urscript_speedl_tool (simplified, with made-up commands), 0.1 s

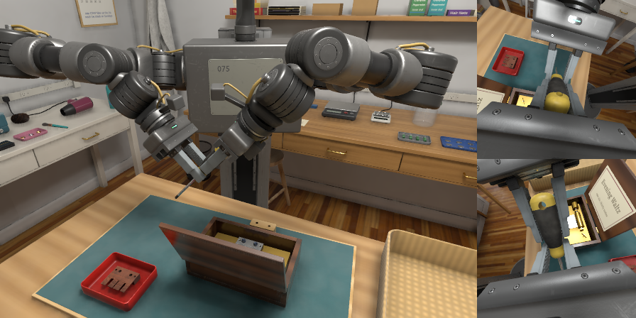R -77 309 531, 65 71 -26, -37 0 -93, 26. L -56 283 522, -63 74 25, 37 -1 93, 32. Camera 488, 0 47 88, 100 1 0

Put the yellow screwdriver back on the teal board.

right: speedl(in_tool([0.000, 0.000, 0.000, 0.00, 0.00, 0.00]), a=5)
right: rq_move(255)
left: speedl(in_tool([0.000, 0.000, 0.000, 0.00, 0.00, 0.00]), a=5)
left: rq_move(98)
